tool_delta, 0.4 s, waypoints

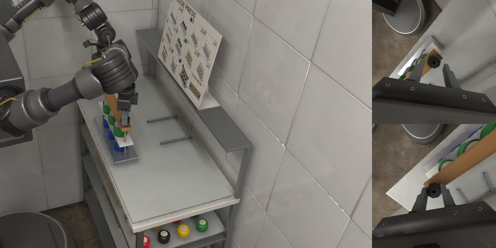R -137 1001 1325, 0 100 1, 2 -1 100, 33. L -245 981 1572, 0 100 0, 58 0 82, 46. Base. Camera 1219, 6 60 80, 100 -9 0

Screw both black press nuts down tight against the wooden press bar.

R500499503500500500494 L500500500 B500500500
